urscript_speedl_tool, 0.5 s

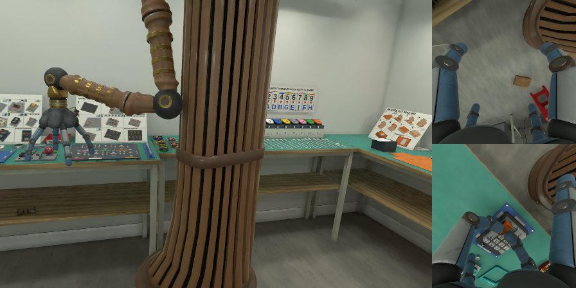R 139 450 1849, 1 100 -1, -95 0 -32, 9, tips 0 -15 163, 136 0 166, 0 14 163, -127 0 171. L -572 361 1106, 0 100 0, 79 0 62, 195, tips 0 110 179, 110 0 179, 0 -110 179, -110 0 179. Base. Camera 1276, 2 25 97, 100 -7 0

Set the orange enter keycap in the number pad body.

speedl(in_tool([-0.002, 0.003, 0.025, -0.01, -0.02, 0.02]), a=5) # right
rq_move(255) # right
set_thumb([0.000, 0.000, 0.000]) # right
set_index([0.000, 0.000, 0.000]) # right
set_middle([0.000, 0.000, 0.000]) # right
set_ring([0.000, 0.000, 0.000]) # right
speedl(in_tool([0.000, 0.000, 0.000, 0.00, 0.00, 0.00]), a=5) # left
rq_move(0) # left
set_thumb([0.000, 0.000, 0.000]) # left
set_index([0.000, 0.000, 0.000]) # left
set_middle([0.000, 0.000, 0.000]) # left
set_ring([0.000, 0.000, 0.000]) # left
set_base([0.000, 0.000, 0.000])
